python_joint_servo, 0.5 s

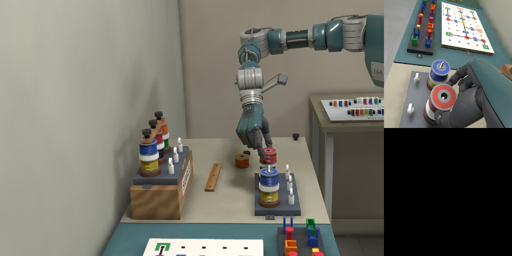R joints 84 47 -98 105 87 -38 26, 515 -14 134, -22 28 -94, 78 62 0, 29, tips 15 16 124, 15 74 125, 7 46 63, -10 42 56, -22 42 51. Torso joints 703. Base. Camera 1220 1091 620, -38 -87 -30, -91 42 -6
arm.servo_j([1.471, 0.820, -1.715, 1.841, 1.513, -0.657, 0.449])
arm.gripper.move(0.029)
arm.move_thumb(0.015, 0.016, 0.124)
arm.move_index(0.015, 0.074, 0.125)
arm.move_middle(0.007, 0.046, 0.063)
arm.move_ring(-0.010, 0.042, 0.056)
arm.move_little(-0.022, 0.042, 0.051)
torso.move(0.703)
base.move(0.000, 0.000, 0.000)

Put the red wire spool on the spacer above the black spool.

arm.servo_j([1.417, 0.808, -1.727, 1.814, 1.474, -0.615, 0.438])
arm.gripper.move(0.013)
arm.move_thumb(0.016, 0.030, 0.122)
arm.move_index(0.017, 0.061, 0.123)
arm.move_middle(0.007, 0.045, 0.063)
arm.move_ring(-0.011, 0.042, 0.056)
arm.move_little(-0.022, 0.042, 0.050)
